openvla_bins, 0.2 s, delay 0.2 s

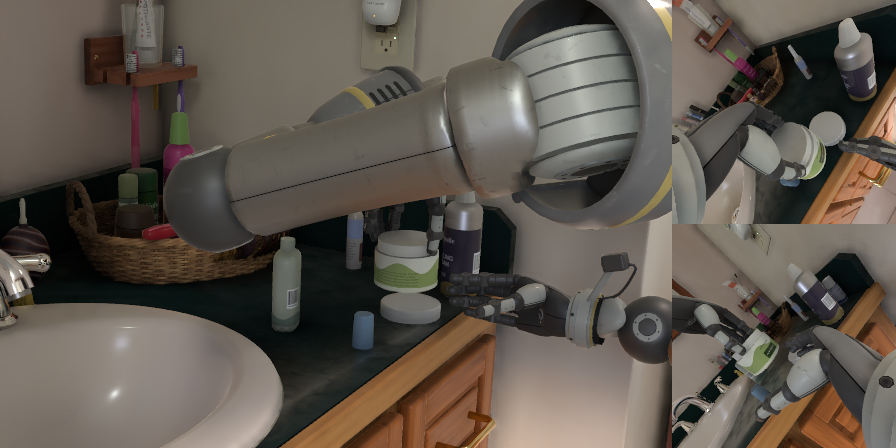R 152 82 1267, -98 3 -18, -18 -26 95, 81, tips 13 -10 103, 18 89 104, 3 90 105, -11 90 102, -24 88 86. L 86 16 1278, -3 96 27, 64 22 -73, 58, tips 14 -8 105, 18 -78 107, 3 -78 105, -11 -75 102, -23 -75 92. Camera 1318, 4 -96 -26

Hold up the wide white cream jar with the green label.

128 128 128 128 128 128 255 128 128 128 128 128 128 128 128 128 128 128 128 128 128 128 140 129 121 128 98 120 136 127 127 128 128 127 128 128 128 128 128 128 128 128 128 128
